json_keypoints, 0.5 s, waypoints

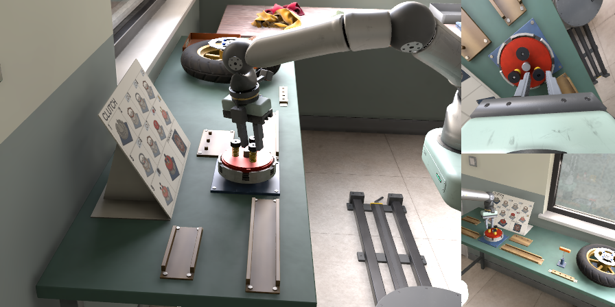R 605 132 112, -15 -9 -98, -85 52 9, 32. Base. Camera 586 1380 700, 5 -90 -44, -100 -6 2
{"arm": {"points": [623.2, 142.0, 229.9, 627.2, 118.4, 109.5, 583.2, 145.0, 113.9]}, "base": [0.0, 0.0, 0.000]}

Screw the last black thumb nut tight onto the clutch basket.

{"arm": {"points": [617.1, 136.7, 229.4, 625.1, 141.1, 107.0, 580.1, 116.9, 114.1]}, "base": [0.0, 0.2, 0.000]}
